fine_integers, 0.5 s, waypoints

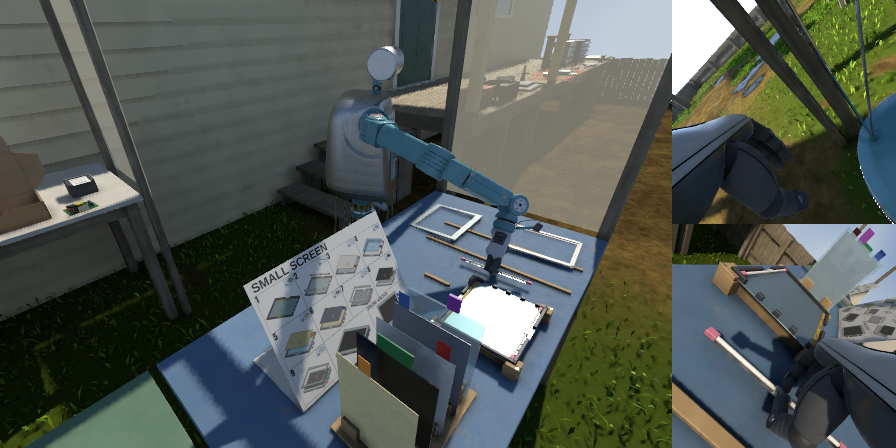R 459 -576 862, 0 0 -100, -55 -83 0, 0, tips 18 35 106, 19 55 107, 7 43 68. L 90 255 566, 0 0 -100, -98 21 0, 40, tips 15 -19 125, 21 -75 125, 4 -75 126. Base. Camera 113 -1483 1552, -14 85 -50, 99 14 -4
45924,-57569,86158,30067,-9097,-72,0,1798,3526,10574,1928,5481,10716,660,4346,6842,9042,25530,56597,19703,-24466,-4,4045,1524,-1907,12461,2103,-7451,12490,423,-7453,12554,0,0,0

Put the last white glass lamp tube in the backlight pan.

46484,-59488,91832,30918,-5670,114,22,1878,4025,10347,1998,5014,10476,661,4349,6448,9042,25536,56591,19702,-24466,-6,4078,1541,-1889,12382,2099,-7435,12483,421,-7582,12526,-22,-43,4
